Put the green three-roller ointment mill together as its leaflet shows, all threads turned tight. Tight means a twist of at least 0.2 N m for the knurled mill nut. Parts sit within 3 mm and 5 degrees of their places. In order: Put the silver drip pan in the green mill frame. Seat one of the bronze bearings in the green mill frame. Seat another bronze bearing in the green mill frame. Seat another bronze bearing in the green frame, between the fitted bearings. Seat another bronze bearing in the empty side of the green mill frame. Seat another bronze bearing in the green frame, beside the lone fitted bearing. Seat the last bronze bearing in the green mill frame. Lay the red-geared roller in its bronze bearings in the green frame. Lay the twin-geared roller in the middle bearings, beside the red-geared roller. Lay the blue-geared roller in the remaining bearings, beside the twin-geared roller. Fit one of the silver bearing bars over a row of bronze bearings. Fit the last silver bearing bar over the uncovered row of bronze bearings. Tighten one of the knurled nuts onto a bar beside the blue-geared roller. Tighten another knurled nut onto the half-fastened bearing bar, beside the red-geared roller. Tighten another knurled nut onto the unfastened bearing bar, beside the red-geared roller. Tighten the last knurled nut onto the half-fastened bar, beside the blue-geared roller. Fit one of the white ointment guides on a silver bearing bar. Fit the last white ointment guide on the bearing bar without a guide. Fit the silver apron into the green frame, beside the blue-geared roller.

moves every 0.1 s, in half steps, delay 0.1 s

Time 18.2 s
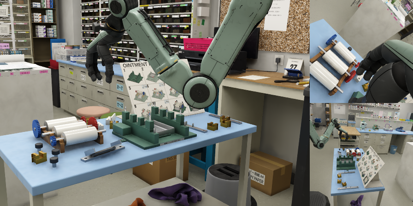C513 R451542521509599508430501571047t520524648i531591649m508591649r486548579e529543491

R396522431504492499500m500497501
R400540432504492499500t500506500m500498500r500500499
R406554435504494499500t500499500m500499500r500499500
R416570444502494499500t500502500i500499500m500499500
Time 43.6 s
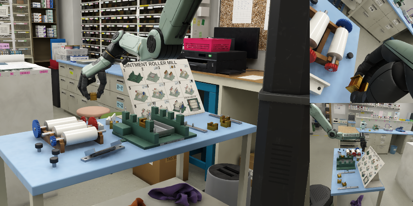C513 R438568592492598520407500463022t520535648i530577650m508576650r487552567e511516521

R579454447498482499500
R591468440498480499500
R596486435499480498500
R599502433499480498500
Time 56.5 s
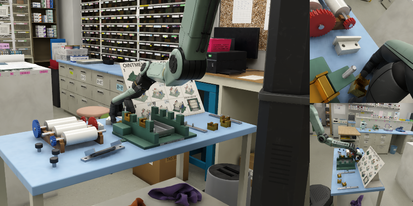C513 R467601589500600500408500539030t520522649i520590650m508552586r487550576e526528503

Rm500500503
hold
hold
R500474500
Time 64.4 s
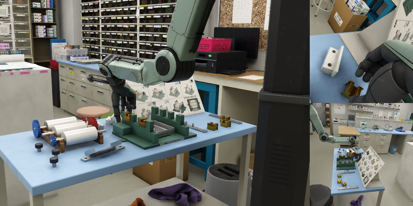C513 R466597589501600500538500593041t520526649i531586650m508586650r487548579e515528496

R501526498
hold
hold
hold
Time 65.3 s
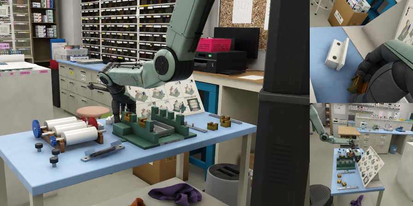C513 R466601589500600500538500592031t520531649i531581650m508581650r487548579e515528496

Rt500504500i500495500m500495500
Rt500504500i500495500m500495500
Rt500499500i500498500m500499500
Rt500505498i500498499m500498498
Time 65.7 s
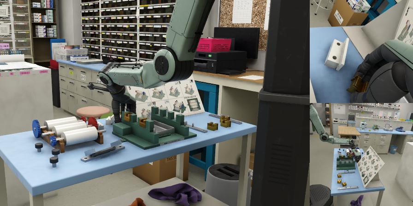C513 R466601589500600500538500592025t520533649i531577650m508577650r487548579e515528496

Rt501512497i499496499m499495498r500500497
R500498500t501517496i499494498m499493497r500500496
R500482500t501515496
R502464501i499492497m500492497r500500497
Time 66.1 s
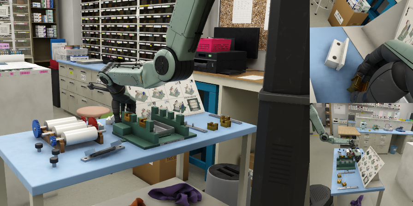C513 R466600589500600500538500592022t520535648i531577650m508577650r487549576e515528496

R507442498500506500500i499492498r500500497
R516422494500512500500r500500497
R535408487500522500500r500501497
R556406476498530499500r500501497
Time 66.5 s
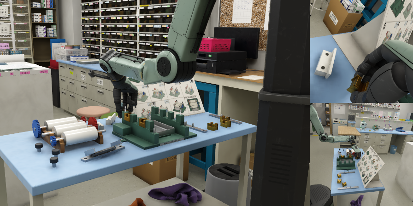C513 R469587588500600501544499590022t520535648i531576650m508576650r487549573e517528495

R569420452498536499500
R569440429499538498500r500501497
R552466406499536498500
R531488392499534498500
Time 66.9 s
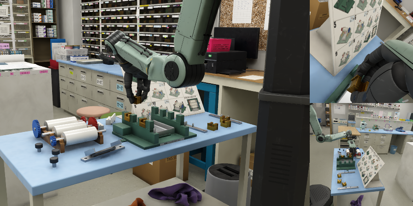C513 R485570573500600501569500572022t520535648i531576650m508576650r487550569e524531486

R506512402499526498500r499502499
R492530423498516499500
R491536458
R495536486
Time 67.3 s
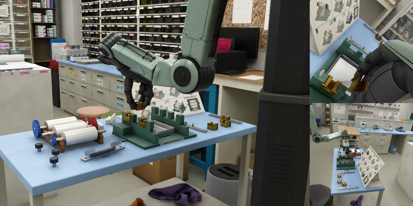C513 R485575556500600501578499562022t520535648i531576650m508576650r486552568e528533479

R498522499498502499500
hold
hold
hold
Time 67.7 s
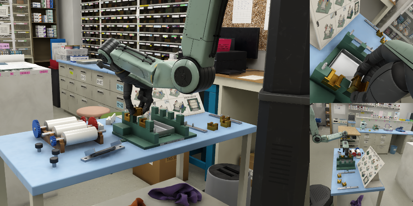C513 R484578556500600500579500562022t520535648i531576650m508576650r486552568e528533479

R501498498502498499500
R501498498507498496500
R501498498509498496500
R501500498507498498500
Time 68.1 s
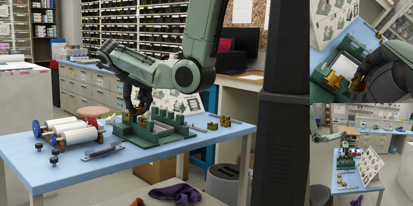C513 R485578556502600504578495562022t520535648i531576650m508576650r486552568e529533478

R501506498
R500514500502500499500
R500520500
R500524500500500500500
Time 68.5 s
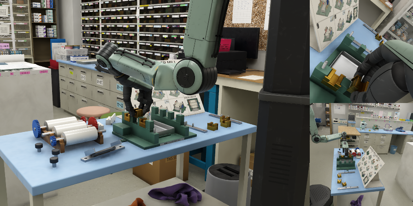C513 R485580556503600506578493563022t520535648i531576650m508576650r486552568e529533477

R500524500
R501522498
R499518498
R498512499
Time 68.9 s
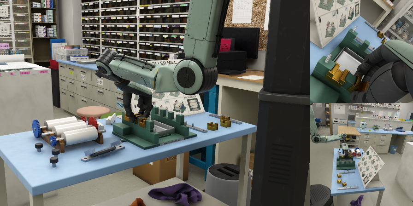C513 R485586556503600506578493563022t520535648i531577650m508576650r486552568e530533477

hold
hold
R500502500t500510497i499494498m500495498
R500504500t500503499i500498499m500498499
R498502499t500499500i500501500m500501500
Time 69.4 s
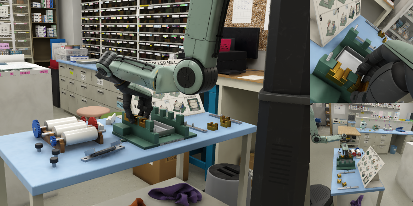C513 R485587556503600506578494563023t520535648i531577650m508577650r486552568e530533477

R498500499
R500500500t500499500i500501500m500501500
Rt500499500i500501500
Rt500497500i500503500m500503500
Rt500493500i500507500m500507500r500498503
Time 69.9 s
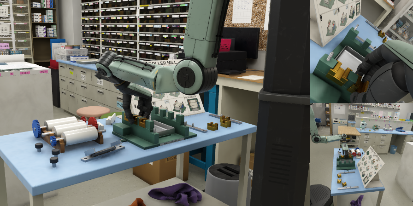C513 R484587556503600506578494563027t520533648i531579650m508579650r486552568e530533477

Rt500493500i500507500m500507500r501497507
Rr501497508
R500494500r501498508
R499470498t500500501
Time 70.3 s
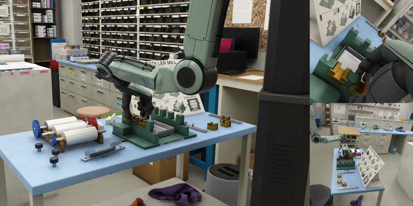C513 R484587556503600506578493563040t520526648i531586650m508586650r487549575e530533477

R502446499r500500503
R522436512
R547440527r500500501
R575454543502496501500
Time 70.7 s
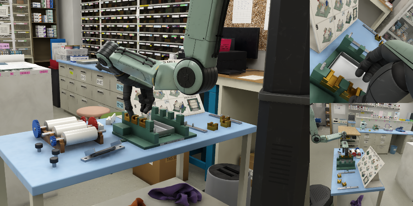C513 R486577557503600506578494563041t520526649i531586650m508586650r487548579e530533477

R598470558506494500500
R608480560508494500500
R606486560508494500500
R604492559508494500500
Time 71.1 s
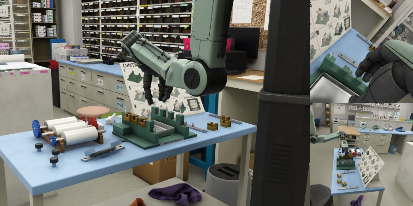C513 R509568570501600509575493566041t520526649i531586650m508586650r487548579e537534473

R602496559508492500500
R601500556508492500500
R601504556510492501500
R601508556510492501500
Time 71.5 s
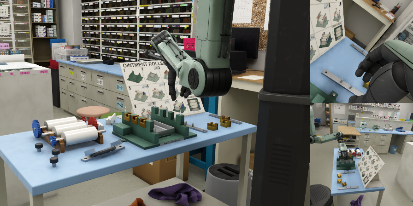C513 R532567583499599514571491570041t520526649i531586650m508586650r487548579e539534471

R601510556508494500500
R602512559508494500500
R606518562510492501500
R609526563510492503500
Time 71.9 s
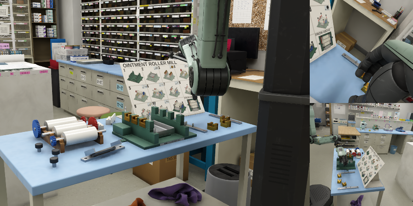C513 R555570596497598519566488574041t520526649i531586650m508586650r487548579e539534477

R608536560508494502500
R600546558506494500500
R582562551506496500500
R558566538
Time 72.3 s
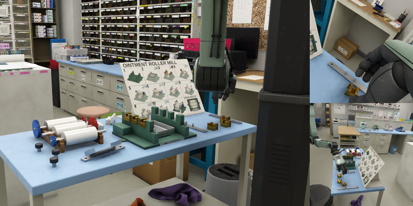C513 R575577608494597523563486577041t520526649i531586650m508586650r487548579e543533486

R527556522504500499500
R506538510
R498520501500500500500
R498506499500500500500
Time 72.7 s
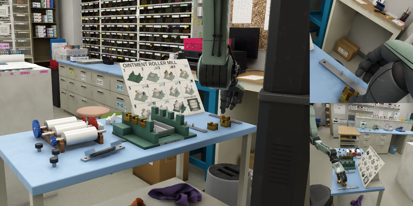C513 R583589614494597525562484577041t520526649i531586650m508586650r487548579e546531492

hold
hold
R499522504
R498544506
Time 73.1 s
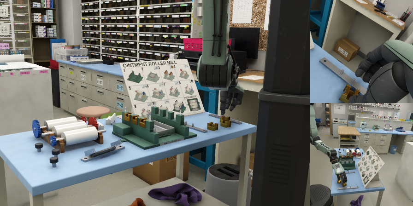C513 R583590614494597525562484577041t520526649i531586650m508586650r487548579e546531493

R498550506
R498544506
R498528501
R498508499
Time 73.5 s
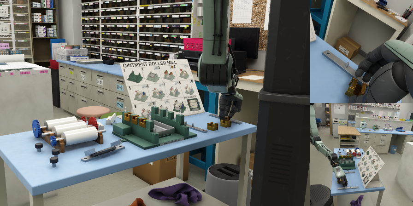C513 R583600615493597525562485577040t520526649i531586650m508586650r487548579e547530495

hold
hold
hold
hold
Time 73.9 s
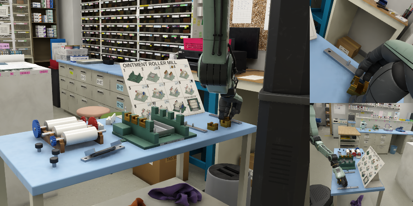C513 R582600615494597525562484577041t520526649i531586650m508586650r487548579e547530495

hold
hold
hold
hold
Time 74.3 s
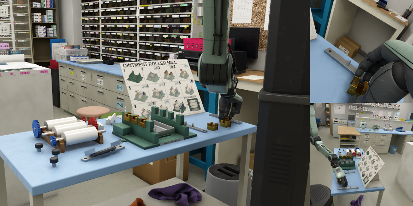C513 R582600615494597525562484577041t520526649i531586650m508586650r487548579e547530495

Rt500502500i500498500
Rt500506500i500495500m500496500
Ri500494500m500495500
Rt500506500i500494500
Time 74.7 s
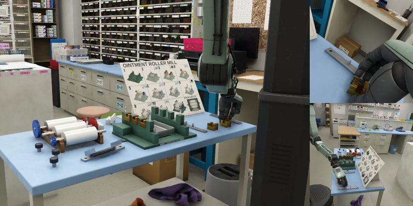C513 R583600615494597525562484577035t520530649i531583650m508585650r487548579e547530495

Rt500505500i500494500m500495500
Rt500505500i500494500m500495500
Rt500505500i500499500m500495500
Rt500500499m500498500
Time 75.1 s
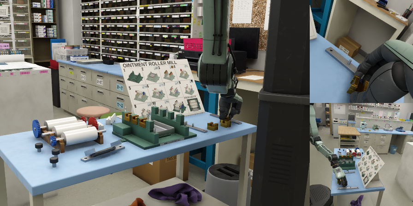C513 R582601615494597525562484577025t520534649i531578651m508579650r487548579e547530495

Rt500507498i499495499m500498499
Rt501512497i499491498m499496498r500500497
Rt501517495i499490497m499494497r500500496
R500486500
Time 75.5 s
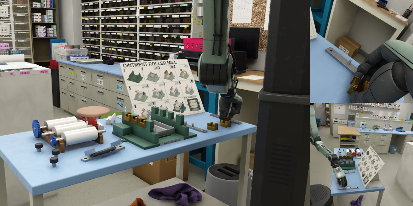C513 R582601615493597525562484577023t519535649i531577650m508578650r487548578e547530495

R500468500t502517495m500493497r500500496
R488446497m500493498
R470430490500502500500r500500497
R440428478500506500500r500501497
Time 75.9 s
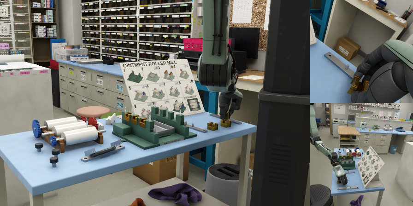C513 R581592615494597525562484577022t519536649i531576650m508578649r487548573e545531492

R411434470500508500500
R393448465500510500500r500501497
R386462461500510500500
R384474461500510500500r499501497
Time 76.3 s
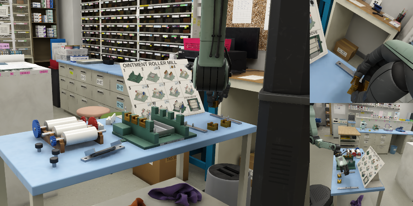C513 R561579608496597526567484572022t519536649i531576650m508578650r487549570e539533481

R384478461499512502500
R382482460498512501500
R380486459498510501500r500502499
R380488461499508502500
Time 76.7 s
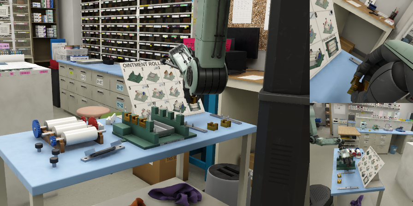C513 R535574599498597526574483566022t519536649i531576650m508578650r486550568e537534478

R382490462499508502500
R393496465498506501500
R411502470498504501500
R443516481
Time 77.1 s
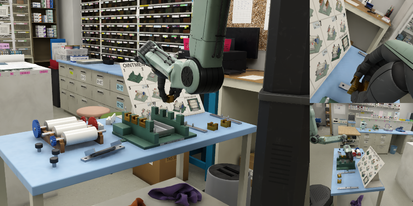C513 R511573591500596526577483561022t519536649i531576650m508578650r486552567e533533480

R477528494
R496524499
hold
hold
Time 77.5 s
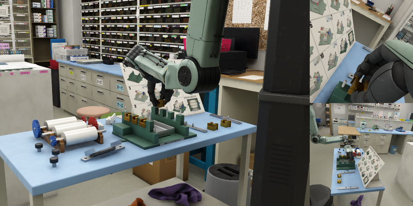C513 R506577589499597526578484561022t519536649i531576650m508578650r486552567e532533480

hold
R500500500499506502500t503517496
R500502500499512502500
R500506500
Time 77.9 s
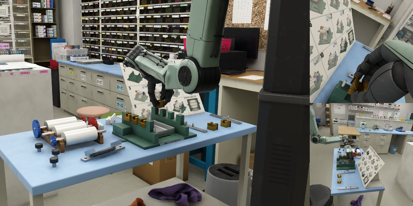C513 R506577589499597526580485558022t519535649i531576650m508578650r486552567e531533481

R500512500
R500518500
R501522498
R500526500
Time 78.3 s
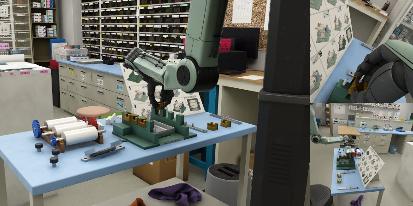C513 R506580589500597526581485557022t519536649i531576650m508577650r486552567e531533482

R499524502
R500516500
R500510500
hold
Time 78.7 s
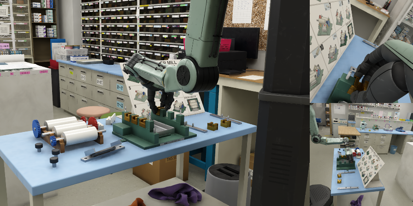C513 R506585589500597526581485557022t519536649i531576650m508577650r486552567e531533482

hold
hold
R500502500t502513496i499493498m500495498
Rt501504499i500498499m500498499
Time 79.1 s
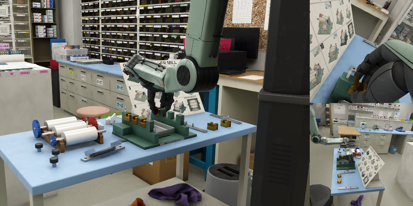C513 R506586589500597526581485557022t519536649i531577650m508578649r486552567e531533482

Rt500499500i500501500m500501500
R500500500
Rt500499500i500501500m500501500
Rt500499500i500501500m500501500
Rt500497500i500503500m500503500
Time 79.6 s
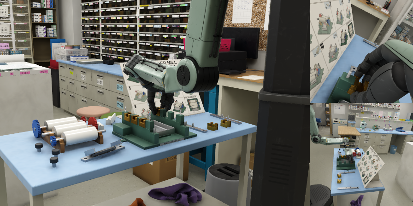C513 R506586589500597526581485557026t519534649i531579650m508579650r486552567e531533482

Rt500492500i500506500m500507500r500498504
Ri500507500m500507500r500497507
Rr500497508
Ri499502500m500501500r500498508
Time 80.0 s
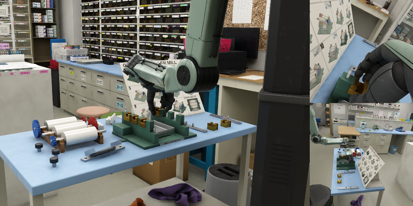C513 R506586589500597526581485557040t519526649i531585650m508586650r486549572e531533482

R500498500
R500480500r500500504
R502458501
R520444503498502499500
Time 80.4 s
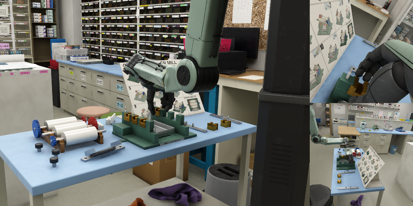C513 R506583589500597526581485557041t519526649i530586650m508586650r486548579e531533481

R546440506496502501500t500501500
R575450512494500500500
R601464517492502500500
R613478520490502499500
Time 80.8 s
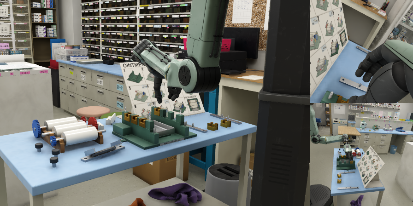C513 R519571591499598522581488557041t519526649i530586650m508586650r486548579e534533481

R615488521490502499500
R615496521490504499500
R613504520488504497500
R613512520488502497500
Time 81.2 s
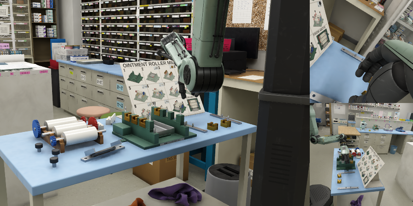C513 R545569595499599513583493556041t519526649i530586650m508586650r486548580e537533485

R613520520488502499500
R609534517488502499500
R603546517490502497500
R583560514492502498500
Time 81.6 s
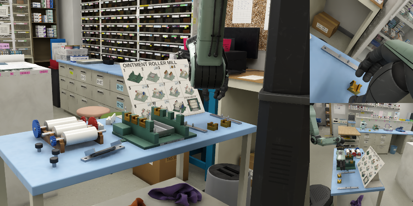C513 R569575599499600503583499556041t519526649i530586650m508586650r486549580e541531492

R557572511494502498500
R529564506
R510544501
R500524500
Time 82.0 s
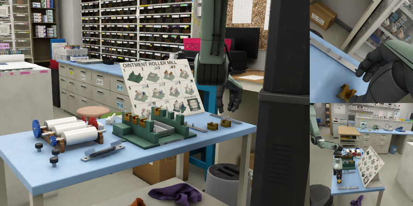C513 R581588601499600499584501555041t519526649i530586650m508586650r486549580e543530496

hold
R498502499
hold
hold
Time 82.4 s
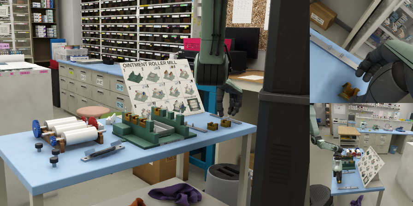C513 R580590601500600500584500555041t519526649i530586650m508586650r486549580e543531495

R498518499
R498540499
R500550500
R500548500501502498500
